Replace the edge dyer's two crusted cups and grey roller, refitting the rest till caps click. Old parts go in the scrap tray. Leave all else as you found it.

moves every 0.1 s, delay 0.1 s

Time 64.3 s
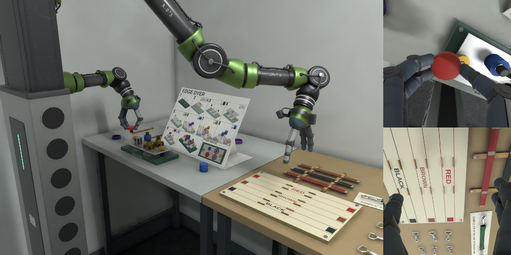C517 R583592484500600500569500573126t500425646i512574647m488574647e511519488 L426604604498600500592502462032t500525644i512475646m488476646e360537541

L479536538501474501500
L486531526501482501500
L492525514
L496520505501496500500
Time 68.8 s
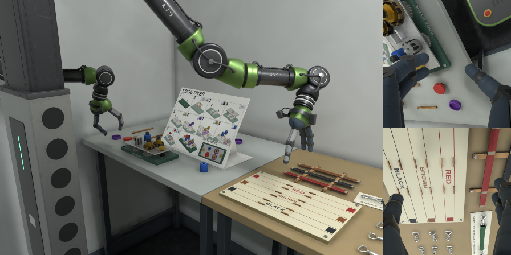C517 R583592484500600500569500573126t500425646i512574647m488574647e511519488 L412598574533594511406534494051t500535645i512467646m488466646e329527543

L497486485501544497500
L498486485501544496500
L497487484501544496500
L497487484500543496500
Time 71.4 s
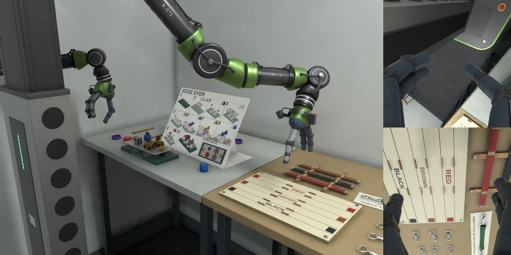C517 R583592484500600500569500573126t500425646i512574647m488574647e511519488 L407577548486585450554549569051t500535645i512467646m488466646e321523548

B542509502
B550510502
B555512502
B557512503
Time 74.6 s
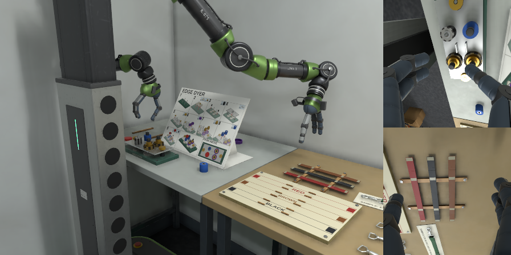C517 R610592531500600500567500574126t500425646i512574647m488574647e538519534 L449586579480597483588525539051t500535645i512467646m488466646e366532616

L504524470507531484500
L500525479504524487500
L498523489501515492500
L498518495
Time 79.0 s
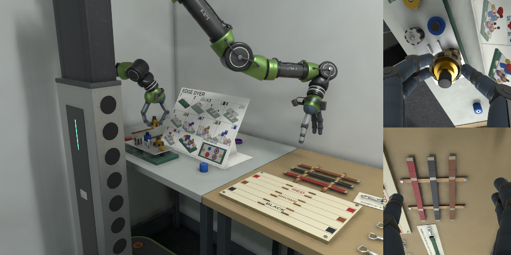C517 R610592531500600500567500574126t500425646i512574647m488574647e538519534 L458592584496600498594505533038t500527644i512473646m488471646e367532618

L496495580501461500500
L496498581501462500500
L500500581502464500500
L505503581502465500500
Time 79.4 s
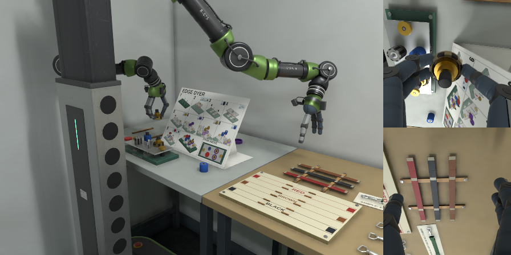C517 R610592531500600500567500574126t500425646i512574647m488574647e538519534 L458590611497600496570505571038t500527644i512473646m488471646e360531604

L512506579502466500500
L518509578501466500500
L525511576501466500500
L531512574501465500500
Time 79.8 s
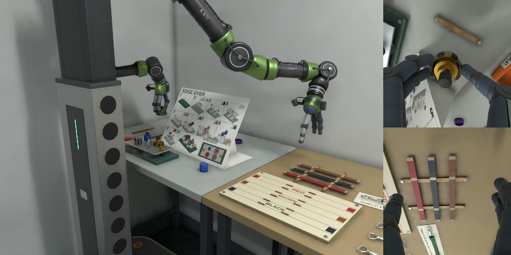C517 R610592531500600500567500574126t500425646i512574647m488574647e538519534 L462593637499600495537505593038t500527644i512473646m488471646e373535592

L538513570502465500500
L543514566502464500500
L548515562501463500500
L551516559501462500500
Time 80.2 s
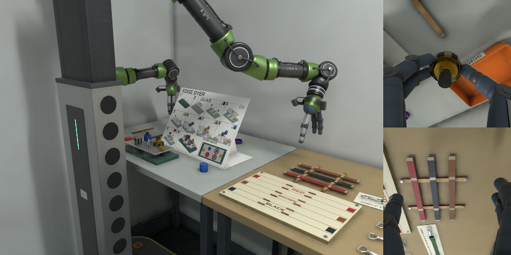C517 R610592531500600500567500574126t500425646i512574647m488574647e538519534 L474598661500600495496505600038t500527644i512473646m488471646e397539600

L551517554501464500500
L547518549501467500500
L538519538501473500500
L526519528501480500500
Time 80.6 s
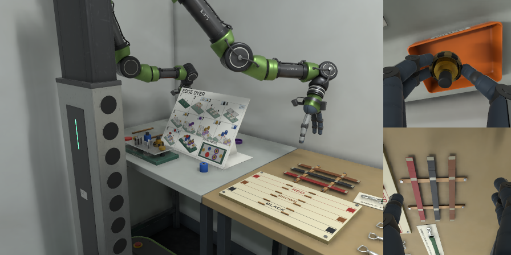C517 R610592531500600500567500574126t500425646i512574647m488574647e538519534 L491604679502600496456505590038t500527644i512473646m488471646e423535617

L514517515t500464484m500532487
L505514506500495500500
hold
hold
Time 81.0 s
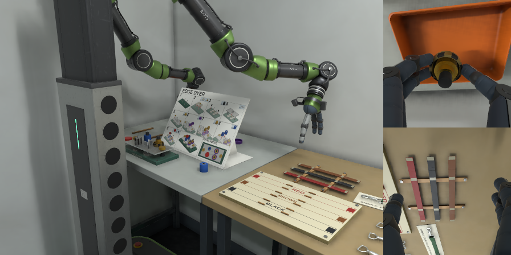C517 R610592531500600500567500574126t500425646i512574647m488574647e537520534 L497610685502600496444504583038t500527644i512473646m488471646e436528626

L499500500
hold
hold
hold
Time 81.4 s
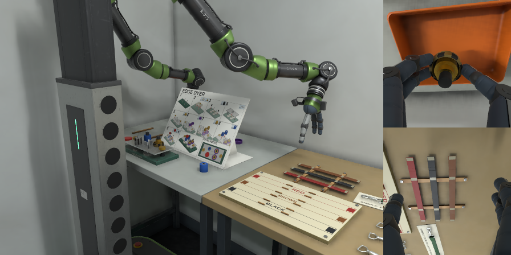C517 R610592531500600500567500574126t500425646i512574647m488574647e537519534 L497611685502600496444504583038t500527644i512473646m488471646e437527626

L499495504t500469488i500526491m500528490
L500494508t500475492i500521493m500523493
L501505511500501499500t500478494i500518495m500520494
L500521509t500480495i500516496m500518495
L500531506t500482495i500514496m500517495
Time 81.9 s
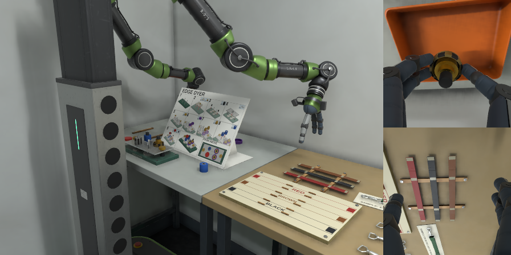C517 R610592531500600500567500574126t500425646i512574647m488574647e537519534 L497610687502600496445504583039t500528644i512473646m488472646e438526628

L499532503t500483495i500513496m500516495
L499524501501500500500t500484496m500515496
L498515499i500512497
L498506499t500485496m500514496
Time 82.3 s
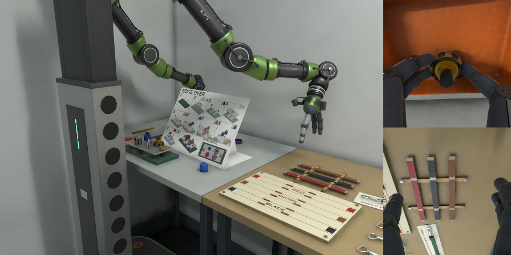C517 R610592531500600500567500574126t500425646i512574647m488574647e537519534 L498621688502600496445504583039t500529645i512473646m488472646e444521633

Li500511497
hold
Lm500513496
hold
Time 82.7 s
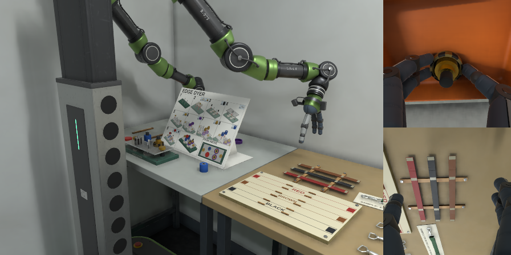C517 R610592531500600500567500574126t500425646i512574647m488574647e537520534 L498623688502600497445504584039t500529645i512473646m488472646e445520634

hold
R498502505500501500500t500508500i500492500m500492500 L498501500t500493499i500506499m500507499
R496507512500503500500t500512500i500488500m500488500 Lt500501500i500501500m500500501
R494516525500507500500t500511500i500489500m500489500 Lt500502500i500499500m500499500
R491523538500511500500t500510499i500490499m500490499 L498499500t500503500i500498500m500498500
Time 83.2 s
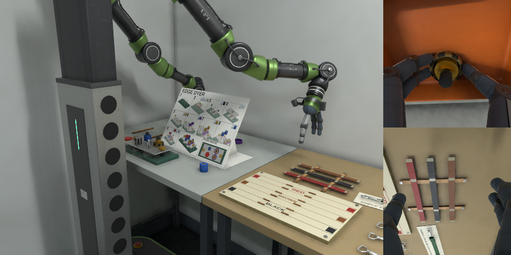C517 R610593532500600500568500573117t500432646i512567647m488567647e538519534 L498623688502600497445504583041t500530645i512472646m488471646e446520634

R486528551500515500500t500511500i500489500m500489500 L498493500t500503500i500496500m500497500
R481529559500518500500t500511500i500489500m500489500 L498486500t500503500m500497500
R473526563501520500500t500512500i500489500m500489500 L498478500
R468521563501521500500t500512500i500491500m500491500 L498472499i500498500
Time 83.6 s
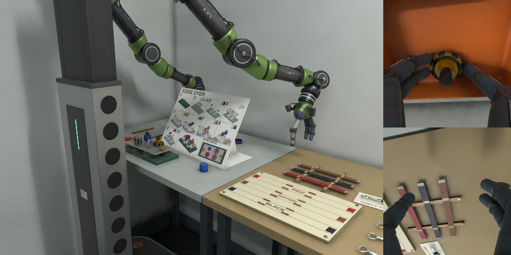C517 R606602547500600499579501562091t500445646i512554647m488554647e541516540 L498621689502600497445504583047t500533645i512469646m488468647e444521633

R463517563501522499500t500501500i500498500m500498500 L498468499i500498500
R460515562501522499500t500509500i500493500m500493500 L498469499
R458511562501522499500t500499500i500499500m500499500 L498483499t500501500
R457508561501522500500 L499499500
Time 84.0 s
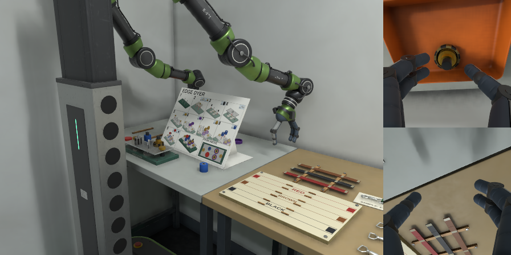C517 R595609569500600500591500540076t500453646i512546647m488546647e537517548 L497612688502600497445504583050t500534645i512467646m488467647e438526629

R455504561501522500500i500502500m500502500 L499507500
R453502560501521500500
R452500559501521499500
R451498557501521499500
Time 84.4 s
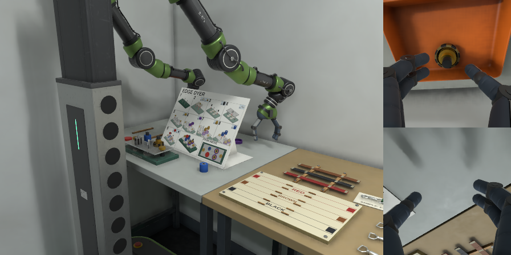C517 R580612589501600500599499516075t500453646i512545647m488545647e527522553 L498612688502600497445504583051t500535645i512467646m488467647e439526629

R451497556501520499500
R453498553501519500500
R460503545501516500500
R470509534501513500500
